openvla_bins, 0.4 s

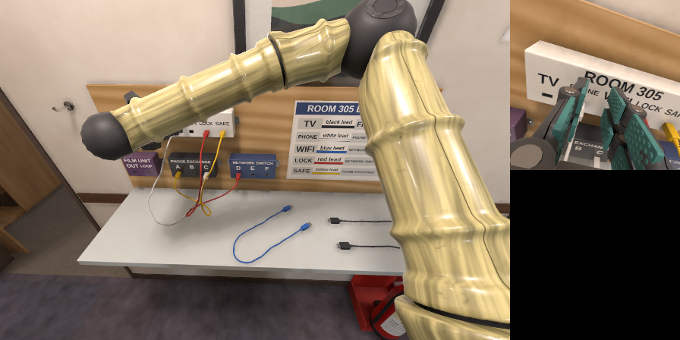R -246 -134 587, 8 -31 95, 100 4 -7, 27. Head -7 36. Camera 572, 0 -81 -59

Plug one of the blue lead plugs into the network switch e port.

190 141 91 84 153 130 62 128 128
